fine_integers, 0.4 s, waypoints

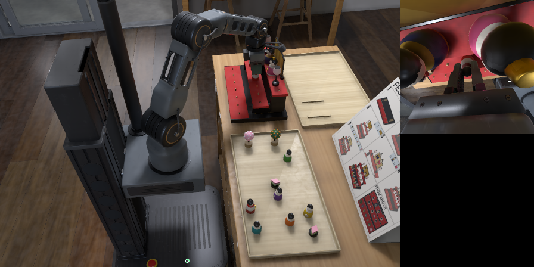R 426 323 121, 7 0 -100, -3 -100 0, 18. Base. Camera 175 -831 962, 0 70 -72, 100 -6 -6
42557,32256,12107,31360,-535,1107,1829,0,0,0

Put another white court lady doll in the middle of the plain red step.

42580,32269,11996,31387,-532,1159,3329,10,0,-1
